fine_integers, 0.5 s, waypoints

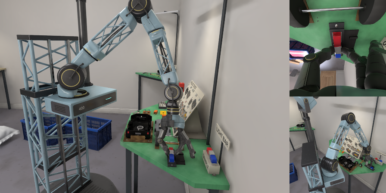R 617 78 39, 13 -27 -95, 93 36 3, 14, tips 0 -20 176, 30 105 172, 0 18 177, -30 95 176. Camera 914 -709 545, -48 83 -28, 86 50 2
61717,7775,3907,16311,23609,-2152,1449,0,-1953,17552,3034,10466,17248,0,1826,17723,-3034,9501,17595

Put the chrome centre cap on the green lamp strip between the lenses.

62300,8686,5934,13584,26866,-1940,2144,0,-2509,17481,3034,10348,17354,0,2229,17696,-3034,9901,17395
